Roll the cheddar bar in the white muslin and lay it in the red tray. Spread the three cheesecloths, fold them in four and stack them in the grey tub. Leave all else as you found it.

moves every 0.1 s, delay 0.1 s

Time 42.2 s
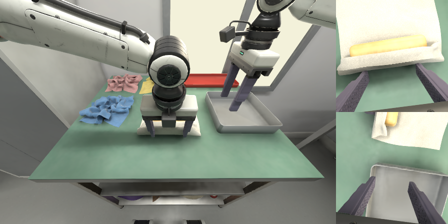C543 R556560330500600500500500600070e610509281 L503580311500598520600500499100e431492288 E500543

L500496505
L500495506
L500494507
L500494508
L500494509
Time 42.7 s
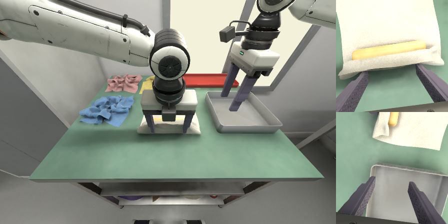C543 R556560330500600500500500600070e610509281 L503578314500598520600500499100e431492289 E500543

L500495510
L500496510e503498499
L500497511
L500497511
L500498511
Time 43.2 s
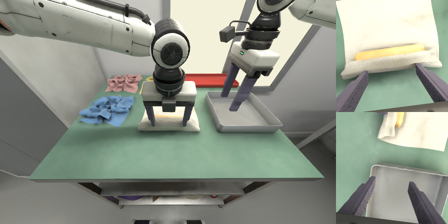C543 R556560330500600500500500600070e610509281 L503575320500598520600500499100e431493289 E500543

L500499511
L500501511
L500501510
hold
L500500502
